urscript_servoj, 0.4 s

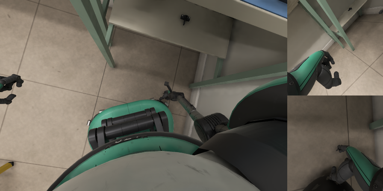R joints 13 11 -3 44 25 -27 50, 208 -274 65, -24 57 -79, 32 -72 -62, 82, tips 17 28 107, 26 129 112, 4 121 123, -9 40 66, -21 39 60. L joints -32 44 38 126 84 -50 -50, 379 368 480, 0 0 -100, -77 64 -1, 16, tips 17 -25 106, 17 -69 108, 7 -44 74, -10 -40 66, -21 -39 59. Torso joints 5. Base. Head -15 59. Camera 262 -18 943, -1 -13 -99, -22 -97 13
servoj([0.2183, 0.1973, -0.0551, 0.7663, 0.4423, -0.4633, 0.8753]) # right
rq_move(37) # right
set_thumb([0.017, 0.028, 0.107]) # right
set_index([0.026, 0.129, 0.112]) # right
set_middle([0.004, 0.121, 0.123]) # right
set_ring([-0.009, 0.040, 0.066]) # right
set_little([-0.021, 0.039, 0.060]) # right
servoj([-0.5522, 0.7709, 0.6714, 2.1963, 1.4592, -0.8809, -0.8748]) # left
rq_move(213) # left
set_thumb([0.017, -0.025, 0.106]) # left
set_index([0.017, -0.069, 0.108]) # left
set_middle([0.007, -0.044, 0.074]) # left
set_ring([-0.010, -0.040, 0.066]) # left
set_little([-0.021, -0.039, 0.059]) # left
set_torso([0.005])
set_base([0.000, 0.000, 0.0000])
set_head([-0.2622, 1.0250])

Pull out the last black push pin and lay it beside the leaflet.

servoj([0.1315, 0.2043, -0.0329, 0.9314, 0.3939, -0.5397, 0.9311]) # right
rq_move(40) # right
set_index([0.024, 0.129, 0.113]) # right
set_middle([0.007, 0.120, 0.123]) # right
rq_move(214) # left
set_thumb([0.017, -0.026, 0.106]) # left
set_index([0.017, -0.068, 0.108]) # left
set_middle([0.007, -0.044, 0.073]) # left
